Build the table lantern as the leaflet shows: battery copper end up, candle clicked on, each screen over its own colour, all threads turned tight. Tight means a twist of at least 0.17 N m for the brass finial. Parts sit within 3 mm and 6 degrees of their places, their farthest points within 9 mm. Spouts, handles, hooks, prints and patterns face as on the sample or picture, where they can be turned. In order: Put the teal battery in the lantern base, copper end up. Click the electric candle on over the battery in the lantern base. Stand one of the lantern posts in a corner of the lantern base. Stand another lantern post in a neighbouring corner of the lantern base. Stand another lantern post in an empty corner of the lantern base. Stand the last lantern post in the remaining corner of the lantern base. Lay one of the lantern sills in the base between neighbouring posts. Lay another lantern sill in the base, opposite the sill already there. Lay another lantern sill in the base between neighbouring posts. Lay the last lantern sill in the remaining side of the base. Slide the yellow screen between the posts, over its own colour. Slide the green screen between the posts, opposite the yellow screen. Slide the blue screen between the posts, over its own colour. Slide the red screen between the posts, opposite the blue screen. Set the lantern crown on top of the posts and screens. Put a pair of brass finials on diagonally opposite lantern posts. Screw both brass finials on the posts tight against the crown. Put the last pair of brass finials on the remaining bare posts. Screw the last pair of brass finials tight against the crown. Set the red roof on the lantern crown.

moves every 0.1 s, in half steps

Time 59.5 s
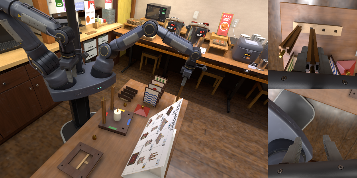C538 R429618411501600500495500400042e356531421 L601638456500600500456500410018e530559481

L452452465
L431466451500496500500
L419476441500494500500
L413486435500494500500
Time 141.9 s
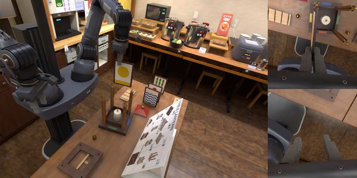C538 R416618355500600501501501400042e346535380 L490597424500600500473500404004e453530494

L501518488
L499524498
L499524502
L499514502
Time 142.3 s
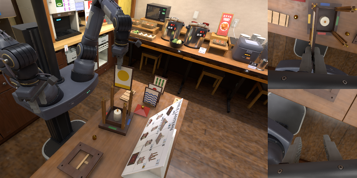C538 R416618355500600501501501400042e346535380 L491602423500600500472500404004e455530492

hold
hold
hold
L497500503
L497502503
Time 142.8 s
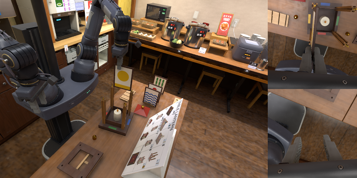C538 R416618355500600501501501400042e346535380 L490602423500600500472500404004e455530492

L498508501
L499514502
L499524502
L499532502
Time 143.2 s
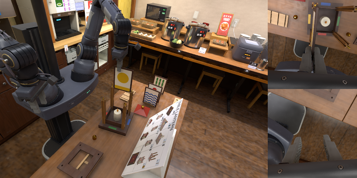C538 R416618355500600501501501400042e346535380 L490606423500600500472500404004e455530492

L498540501
L498548501
L499552502500498500500
L499552502
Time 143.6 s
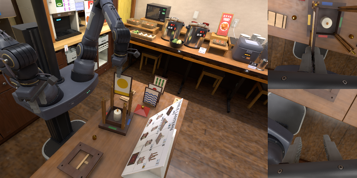C538 R416618355500600501501501400042e346535380 L491616423500600500473500404004e457530489

L498552501
L498552501
L499552502
L499554502
